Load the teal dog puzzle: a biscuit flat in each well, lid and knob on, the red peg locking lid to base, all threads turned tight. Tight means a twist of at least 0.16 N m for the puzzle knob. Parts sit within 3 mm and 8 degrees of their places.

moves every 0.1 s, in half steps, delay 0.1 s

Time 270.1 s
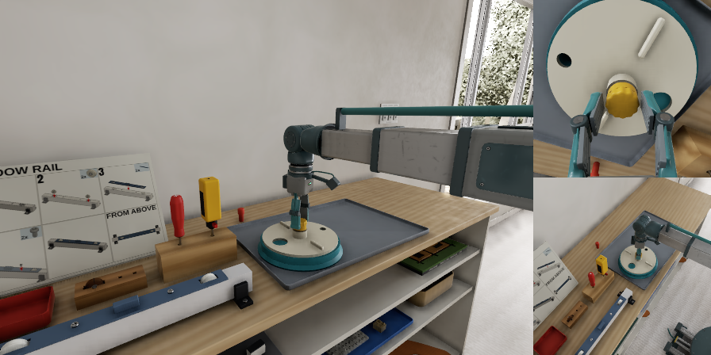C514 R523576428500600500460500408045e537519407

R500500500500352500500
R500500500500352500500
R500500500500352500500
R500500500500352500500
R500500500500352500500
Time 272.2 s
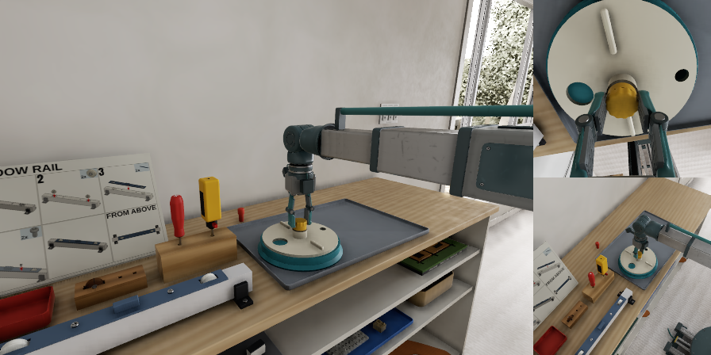C514 R523576428500600500593500536036e537519407

R500500500500574500500
R500502500500618500500
R500502500500640500500
R500502500500646500500
R500502500500648500500
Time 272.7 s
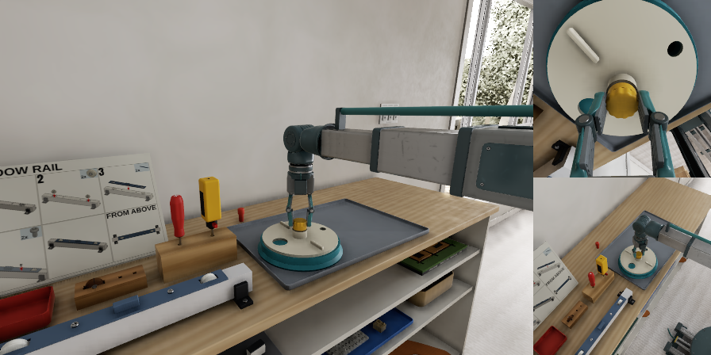C514 R523576428500600500598500479036e537519407

R500502500500648500500
R500502500500648500500
R500502500500648500500
R500502500500650500500
R500502500500650500500
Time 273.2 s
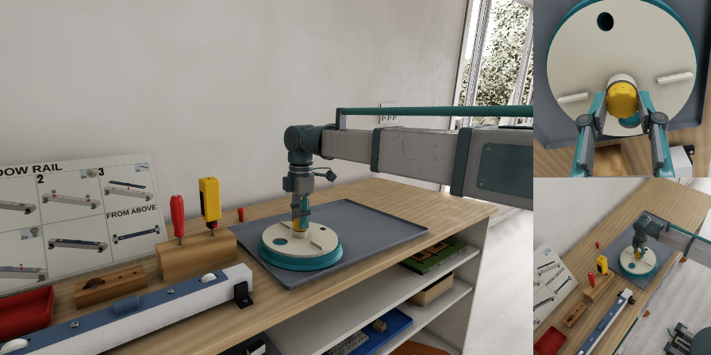C514 R523576428500600500524500403036e537519407

R500502500500648500500
R500502500500648500500
R500502500500648500500
R500502500500648500500
R500502502500648500500
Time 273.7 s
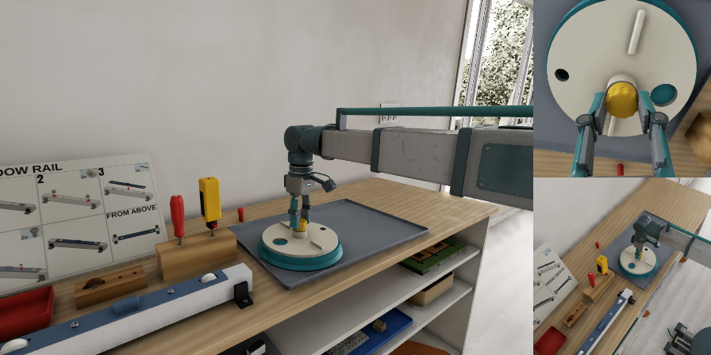C514 R523576428500600500422500437036e537519407

R500502502500650500500
R500502502500650500500
R500502502500648500500
R500502502500648500500
R500502502500648500500
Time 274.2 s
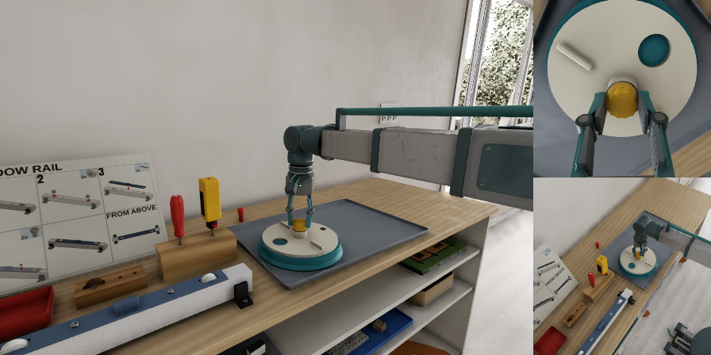C514 R523576428500600500410500543036e537519407

R500502500500648500500
R502502500500632500500
R502502500500600500500
R502502500500570500500
R502502500500554500500
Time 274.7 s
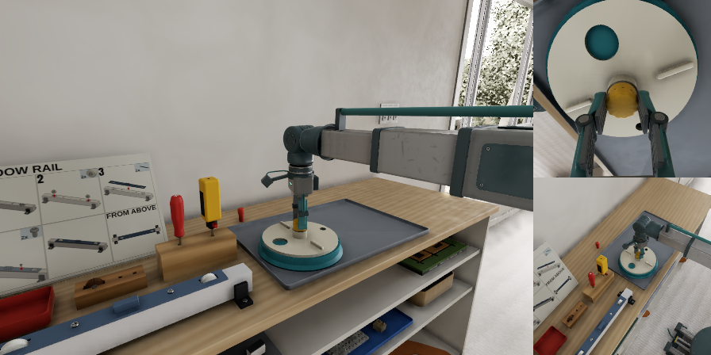C514 R523576428500600500489500599036e537519407

R502502500500550500500
R502502500500550500500
R502502500500568500500
R502502500500598500500
R502502500500600500500
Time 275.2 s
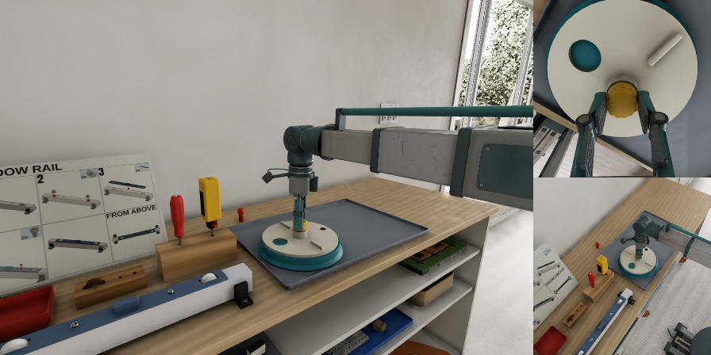C514 R523576428500600500531500595036e537519407

R502502500500568500500
hold
hold
hold
hold
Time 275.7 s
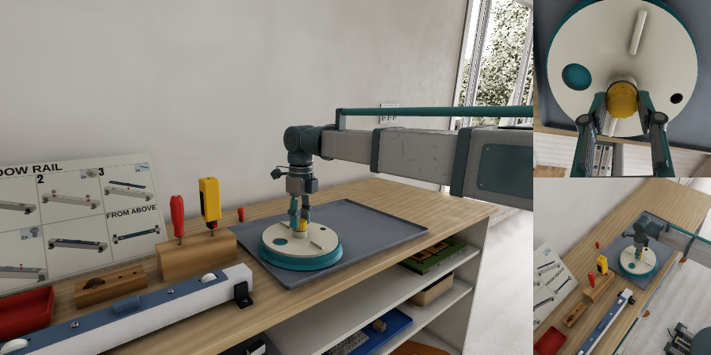C514 R523576428500600500570500572036e537519407

R500502500500500500510
R500502500500500500508
hold
hold
hold
hold
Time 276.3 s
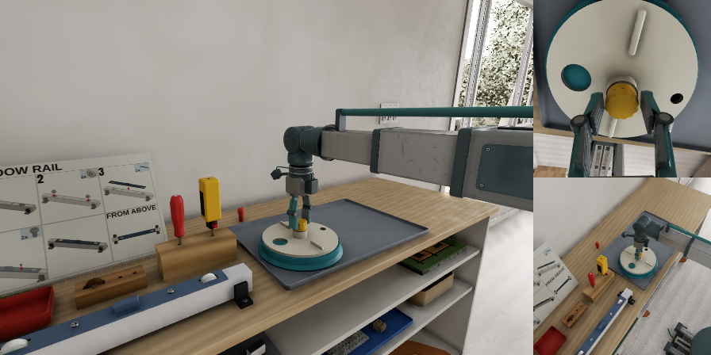C514 R523576428500600500570500571044e537519407

R500498500500476500500
R500498500500436500500
R500498500500398500500
R500500500500380500500
R500500500500374500500
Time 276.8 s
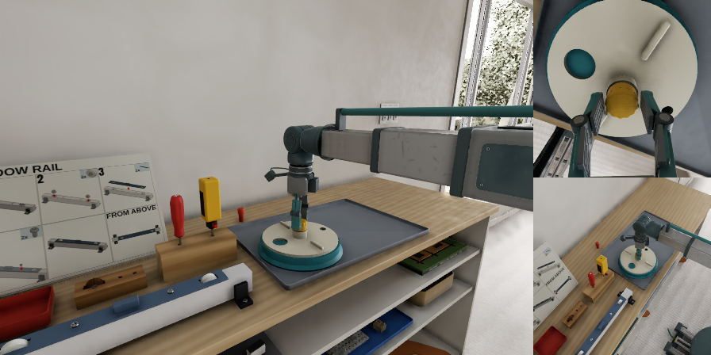C514 R523576428500600500536500593044e537519407

R500500500500374500500
R500500500500374500500
R500500500500374500500
R500500500500374500500
R500500500500374500500
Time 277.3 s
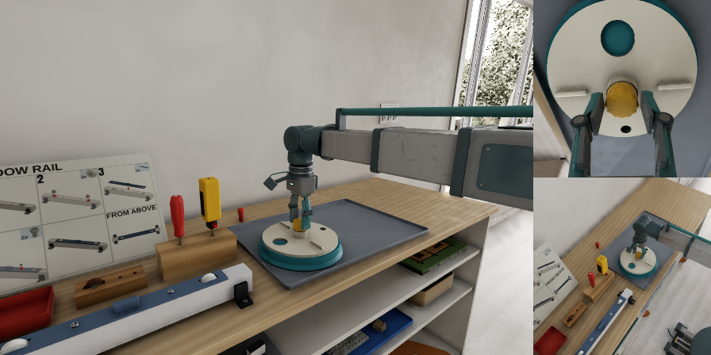C514 R523576428500600500445500583044e537519407

R500500500500396500500
R500500500500436500500
hold
hold
hold
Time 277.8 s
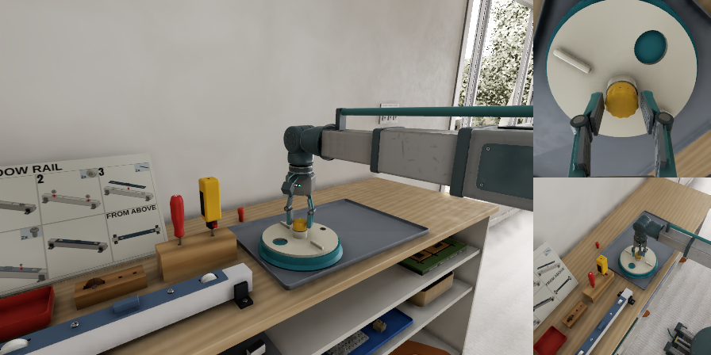C514 R523576428500600500409500540044e537519407

hold
R500500500500500500460
R500500500500500500460
R500500500500500500460
hold
R500500500500500500463
hold
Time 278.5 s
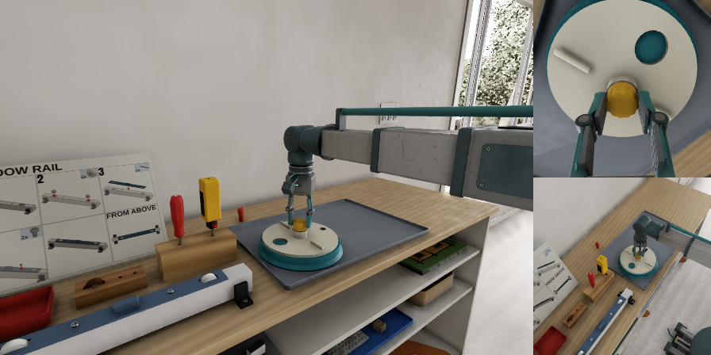C514 R523576428500600500409500540036e537519407

R500500500500522500500
R500500500500562500500
R500502500500598500500
R500502500500618500500
R500502500500624500500
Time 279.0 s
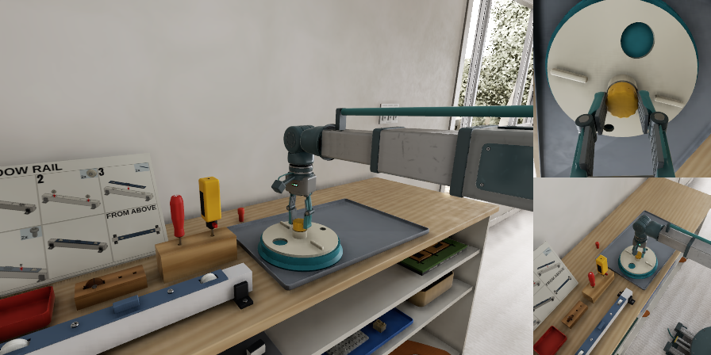C514 R523576428500600500431500572036e537519407

R500502500500624500500
R500502500500618500500
R500502500500608500500
R500502500500592500500
R500502500500576500500
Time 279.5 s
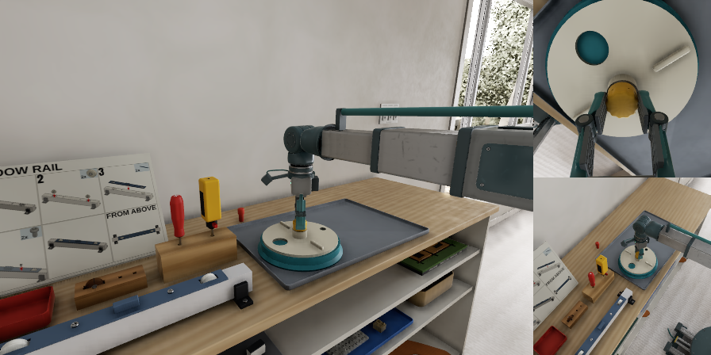C514 R523576428500600500512500599036e537519407

R500502500500554500500
R500502500500532500500
hold
hold
hold
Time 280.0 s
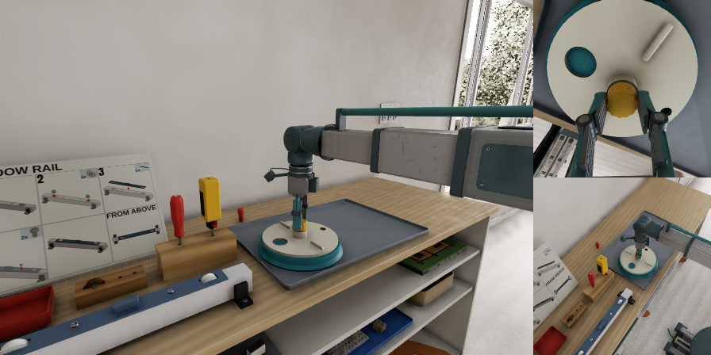C514 R523576428500600500541500591036e537519407

R500502500500500500510
R500502500500500500508
hold
hold
R500496500
R500478502
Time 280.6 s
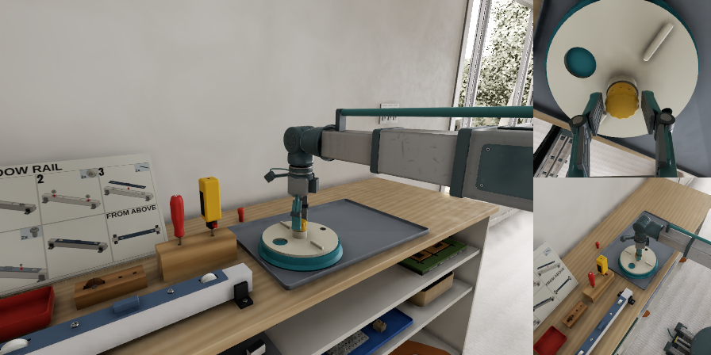C514 R523576428500600500542500591046e537519407

R496460506
R479456523504502506500
R459462546507506510500
R435474570513510517500
R420484587517512521500
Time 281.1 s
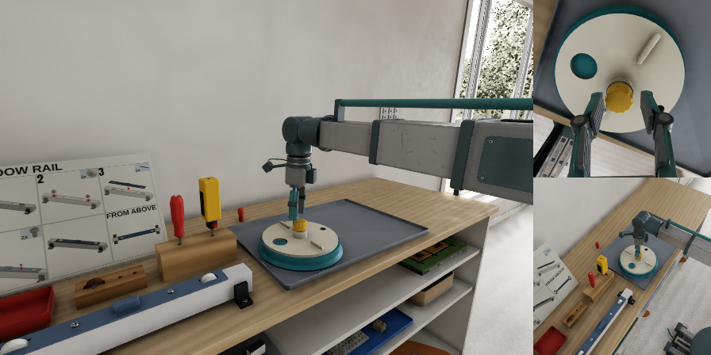C514 R520569431497600502543499590044e535514409

R412492597520512527500
R410496599520514529500
R410500599522514531500
R410504599520514533500
R410510599520514533500
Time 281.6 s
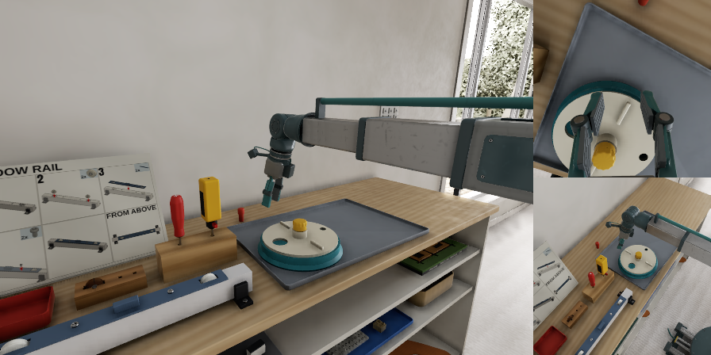C514 R501567451479596517552496585044e527513421

R412516599520514533500
R414524597518514531500
R418532589516512529500
R436540568513508523500
R457542545509506517500
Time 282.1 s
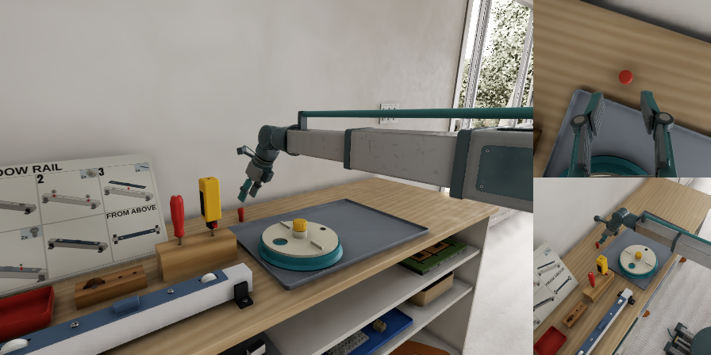C514 R482571473460586532561498579044e518522434

R481532523
hold
R500504502502500502500
hold
hold
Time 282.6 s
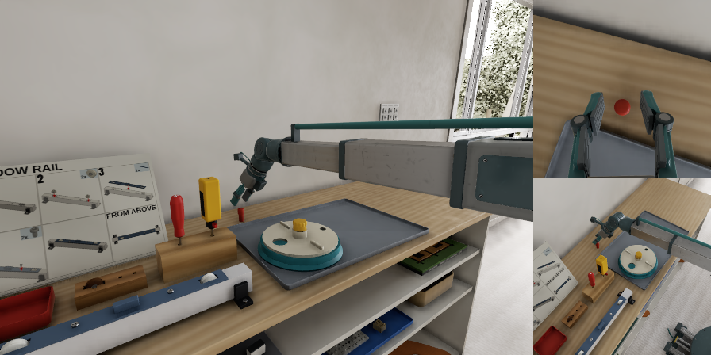C514 R477577479455581537563500578044e516529437

R500522498
R502540496
R502548496
R502540498
R500524500
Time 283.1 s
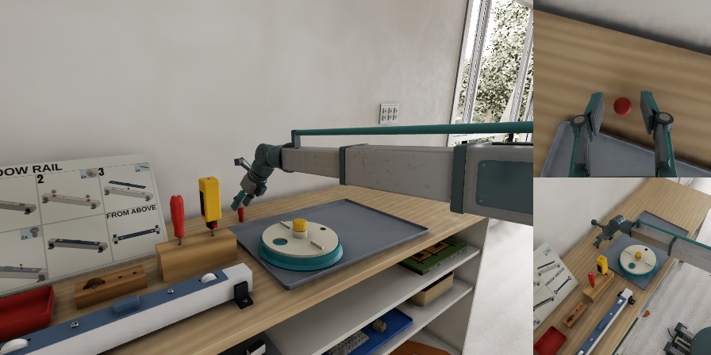C514 R477582478455581537563500578044e516534436

R500512500
hold
hold
R500500500500500500472
hold
hold
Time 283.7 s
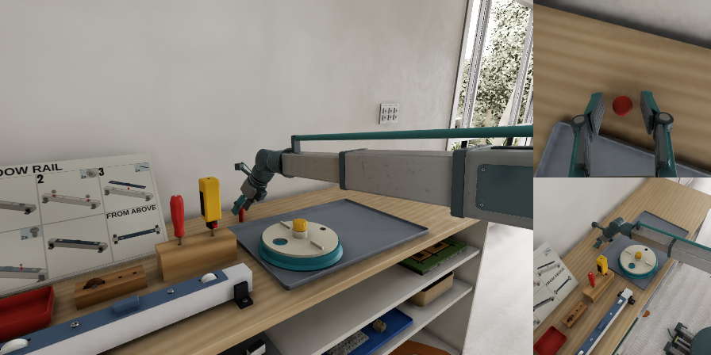C514 R477585478455581537563500578044e516537436

hold
hold
hold
R502496500
R508476497
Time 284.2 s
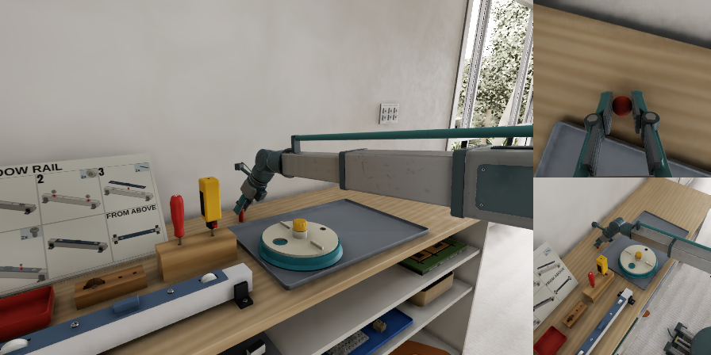C514 R477585478455581537563500578022e516537436

R519456489500502500492
R546444471500504500500
R575444453500506500500
R598454440500508500500
R608464435500508500500
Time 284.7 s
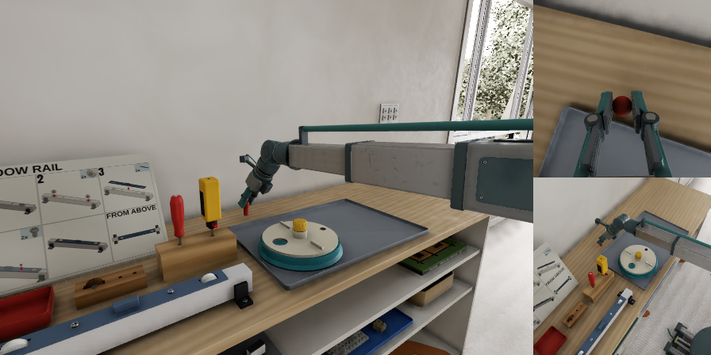C514 R484577474455581538565500576022e523529432

R611476431500508500500
R613482431500508500500
R613488431500510500500
R613492431500510500500
R613496431500510500500
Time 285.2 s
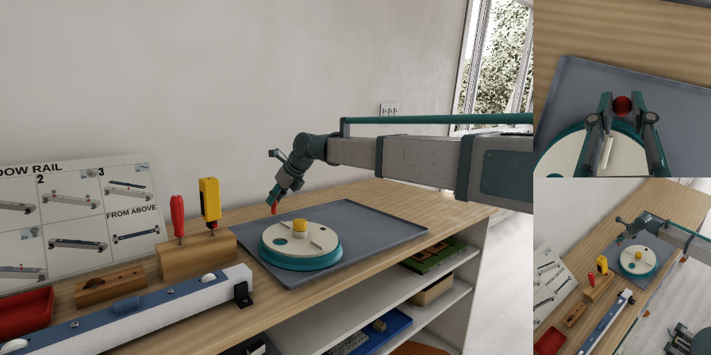C514 R508571459457581541569500572022e545524414

R613498431500508500500
R613502431498508498500
R606506435498506498500
R590512446500506498500
R567516460500504500500
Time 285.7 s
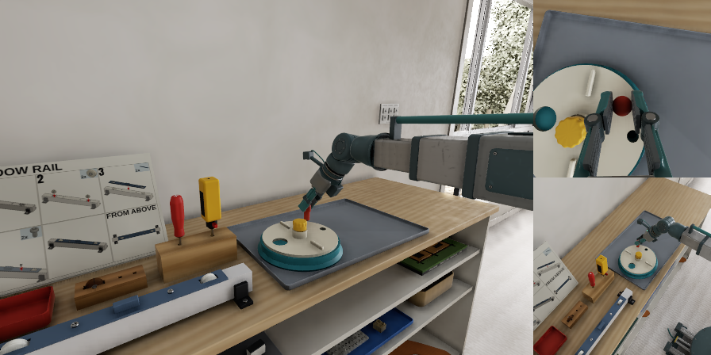C514 R533571444460581543574500567022e566524397

R538514476
hold
R504502498
hold
hold
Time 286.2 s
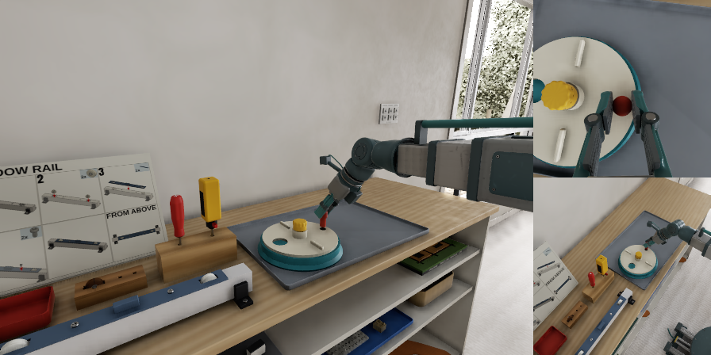C514 R542573438461581544575500566022e573526390

hold
hold
R498504500
R498510500
R498512500
R500514500
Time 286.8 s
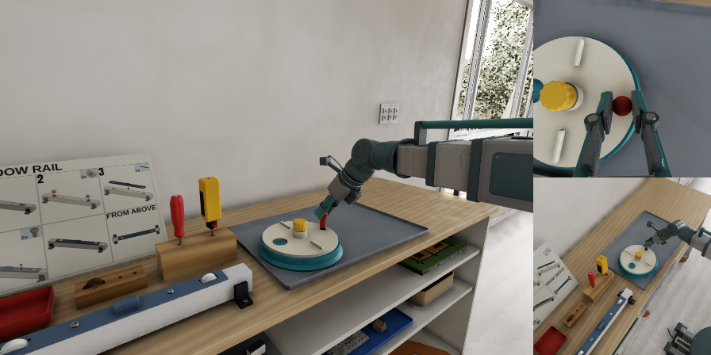C514 R542574439461581544575500566022e573526391

R500514498
R500514498
R500514500
R500514500
R500514500
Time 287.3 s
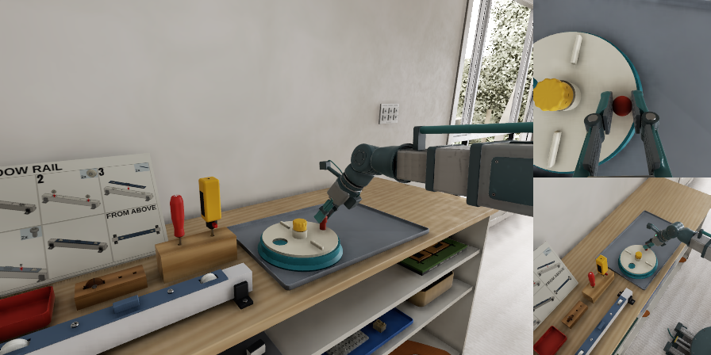C514 R541577439461581544575500566022e573529391

R500514500
R500512500
R500512500
R500514500
R500514500
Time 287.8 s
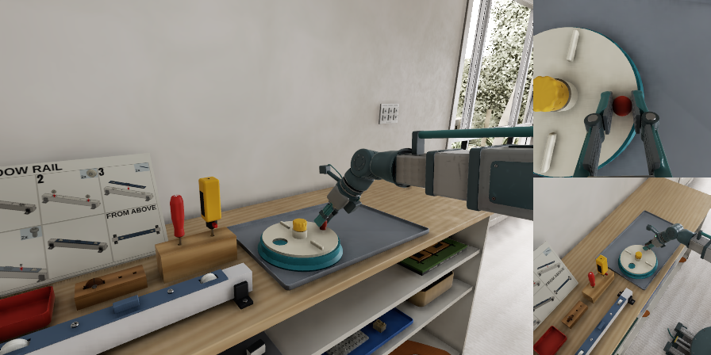C514 R542580439461581544575500566022e573531391

hold
hold
hold
R500502500500500500522
hold
hold
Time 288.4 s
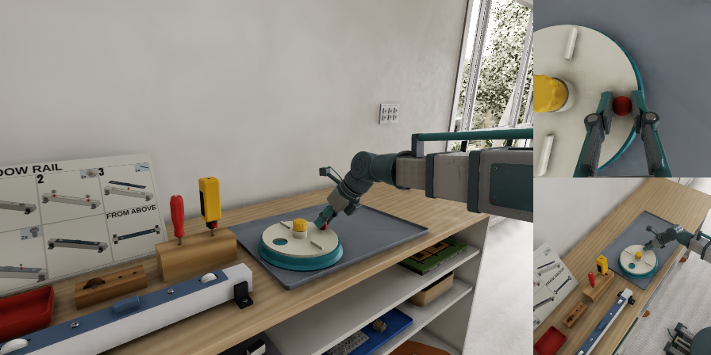C514 R542581439461581544575500566023e573532391

hold
hold
hold
R500488500
R500468500
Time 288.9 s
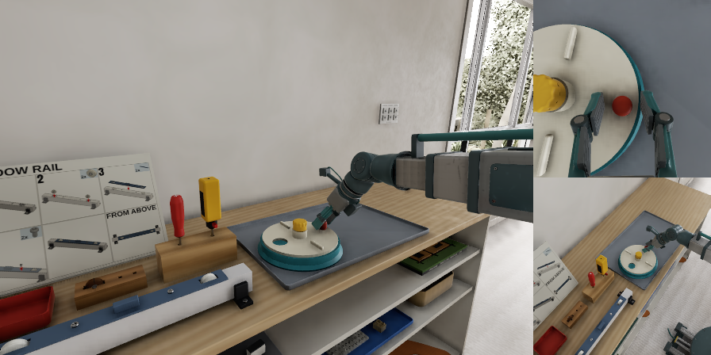C514 R541582439461581544575500566044e573533391

R504442492
R509420481
R518410463
R527414446
R530428438
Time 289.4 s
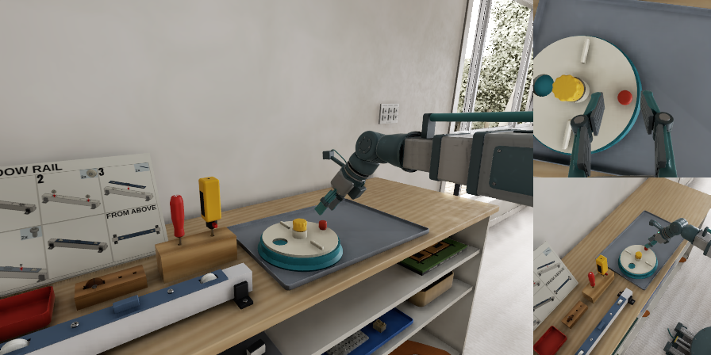C514 R543567434461581544575500566044e575522388

R528448444
R518468461
R511486481
hold
hold
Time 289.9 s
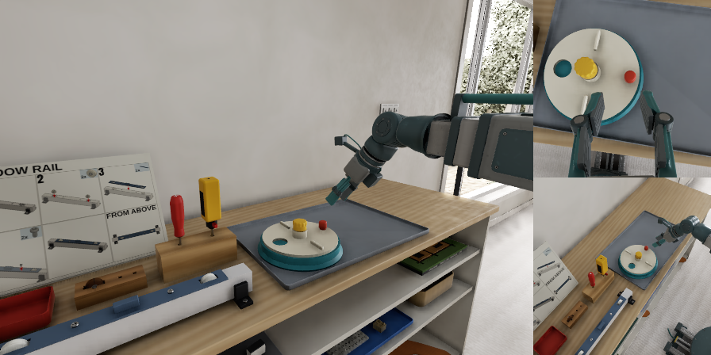C514 R548558425461581544575500566044e580513377

hold
hold
hold
hold
hold
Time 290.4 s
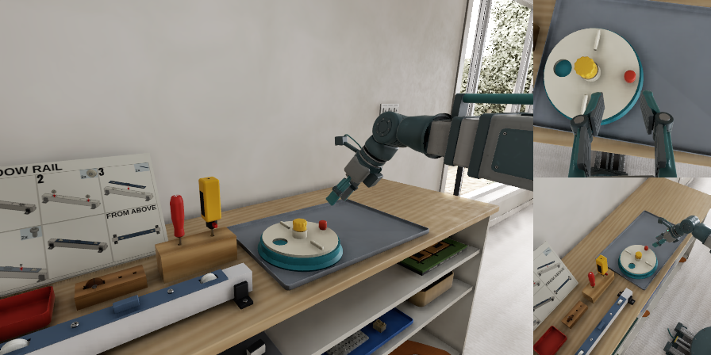C514 R548558425461581544575500566044e580513377

hold
hold
hold
hold
hold
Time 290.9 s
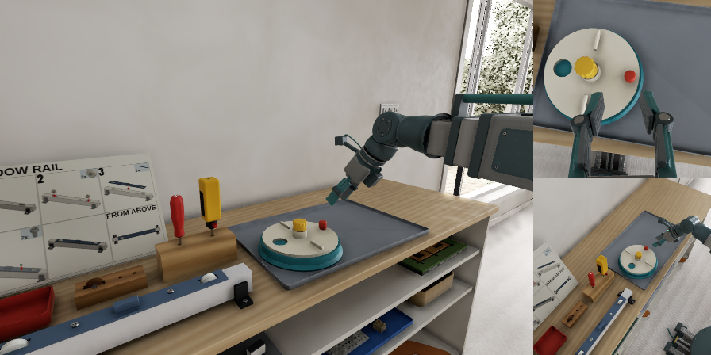C514 R548558425461581544575500566044e580513377

done
